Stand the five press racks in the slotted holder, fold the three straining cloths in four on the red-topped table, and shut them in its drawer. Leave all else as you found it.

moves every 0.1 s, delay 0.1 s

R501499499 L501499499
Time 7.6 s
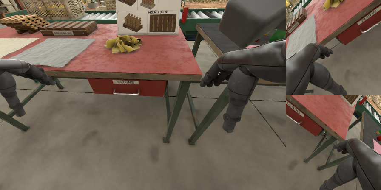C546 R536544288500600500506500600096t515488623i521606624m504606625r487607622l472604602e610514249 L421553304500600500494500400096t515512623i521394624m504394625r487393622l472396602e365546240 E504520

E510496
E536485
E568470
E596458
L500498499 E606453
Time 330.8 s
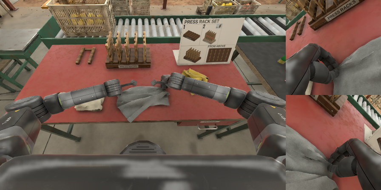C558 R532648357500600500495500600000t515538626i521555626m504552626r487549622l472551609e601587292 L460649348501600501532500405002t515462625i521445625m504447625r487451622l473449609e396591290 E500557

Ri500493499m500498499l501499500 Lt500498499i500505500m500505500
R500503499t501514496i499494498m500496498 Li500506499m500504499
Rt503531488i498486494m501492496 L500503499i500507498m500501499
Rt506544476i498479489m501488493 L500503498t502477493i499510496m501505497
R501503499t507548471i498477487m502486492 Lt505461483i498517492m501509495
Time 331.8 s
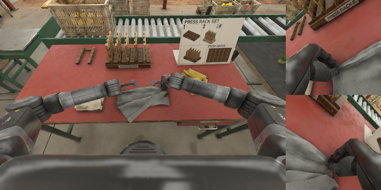C558 R532649357500600500495500600000t516542624i521553626m502548625r488547622l473549609e601587292 L460649348500600500532500405000t516459625i522447626m504451624r487453622l473451609e397591290 E500557

Rt506544472
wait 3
R500499499 L499499500
R500494499 L498495500499502501500
R499488499 L498488501500503501500
R499481499 L498481501500504500500t506456472
R499479498 L498478500500505500500
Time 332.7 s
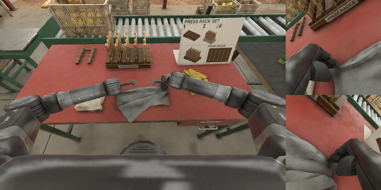C558 R532646356500600500495500600000t516543624i522554626m502548625r488547622l473549609e601586291 L460647348500600500530500404000t516459624i522447626m504452624r487453622l473451609e396590290 E500557

R499479498 L498478501500505500500
R498479498499500499500 L498480501500504500500
R498480498 L499480501500504500500
R498483498 L499483501500504500500
R500488498 L499487500500503500500e496490502
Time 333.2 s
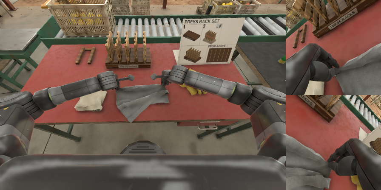C558 R531636356500600499495501600000t516545624i522554627m502547625r488547622l473549609e602582293 L459636349500600500522500402000t516458624i522447626m504452624r487453622l473451609e392585291 E500557

R500493499
R500497499 L500497499
hold
hold
R500499499
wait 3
R500493499 L499492500500501500500
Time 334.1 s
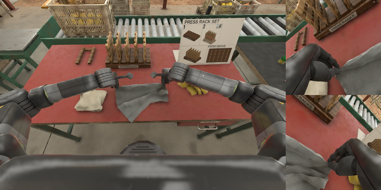C558 R531634356501600499495501600000t516545624i522554627m502547625r488547622l473549609e602581294 L459633349500600500519500402000t516458624i522447626m504452624r487453622l473451609e391583291 E500557

R500485499 L499484501
R499476500e502488505 L498475503500502500500
R499470502e502485506 L498471503500503500500
R499467502501500500500e501485507 L498468505500503500500
R499467503e501486506 L498467506500503500500
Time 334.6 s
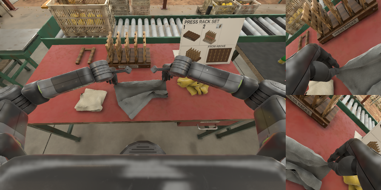C558 R531624356500600499495501600000t516545624i522554627m502547625r488547622l473549609e603578295 L458624351500600500516500401000t516458624i522447626m504452624r487453622l473451609e390579292 E500557

R499469504 L499468506500503500500
R499468505 L498468507501503500500
R498468505500500501500 L498469508500504500500
R499468505 L498469509500503500500
R499469506501500500500 L498469509501503500500
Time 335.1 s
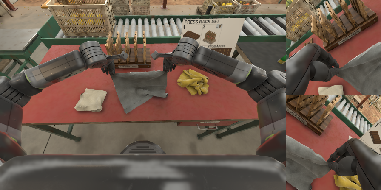C558 R530608359500600500495500600000t516545624i522554627m502547625r488547622l473549609e602571298 L457608355500600500510500401000t516458624i522447626m504452624r487453622l473451609e389572295 E500557

R499470506502500500500 L498470509502503500500
R499471507502501500500 L498471510502502500500
R499471509503501500500e496485507 L498470511502502500500e502485506
R499470512503501500500 L499471513503502500500e502484506
R499470513503501500500 L498471515503502500500
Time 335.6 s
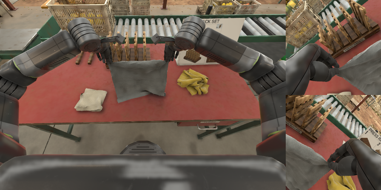C558 R530593363500600504496496600000t516545624i522554627m502547625r488547622l473549609e600564302 L456593361500600503506503400000t516458624i522447626m504452624r487453622l473451609e390566297 E500557

R499470514503501500500 L498471515503502500500
R499472515503501500500 L498472516503501500500
R499473516503501500500 L498473517503501500500
R499473516503501500500 L498473517503502501500
R499474517503501500500 L498474518503502501500
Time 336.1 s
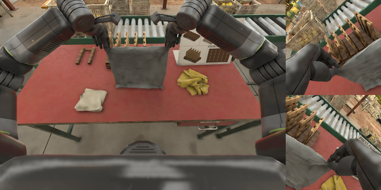C558 R529579372500600508498492600000t516545624i522554627m502547625r488547622l473549609e596557306 L455579370500600508503508400000t516458624i522447626m504452624r487453622l473451609e392559301 E500557

R500475517503501500500 L498475518503502500500
R500476518503500500500 L498476519503501500500
R499476519 L498476520503500500500
R499477521502500500500 L498477522
R499479522502500500500 L499479522502500500500
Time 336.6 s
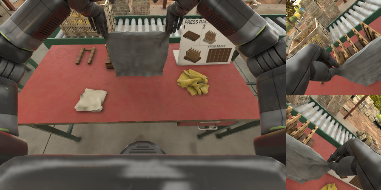C558 R528567382500599512498488599000t516545624i522554627m502547625r488547622l473549609e591551309 L454567380500599512501512401000t516458624i522446626m504452624r487453622l473451609e396553304 E500557

R500484518502500500500 L499483519502500500500
R500488513502501501500 L499487514502500500500
R500493506
R501496501501500500500 L500497501
hold
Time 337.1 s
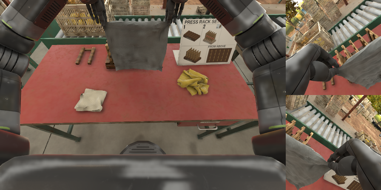C558 R528561389499599514499486599000t516545624i522554627m502547625r488547622l473549609e585547311 L454561388500599514501514401000t516458624i522446626m504452624r487453622l473451609e401550308 E500557

hold
R500499499
hold
hold
hold
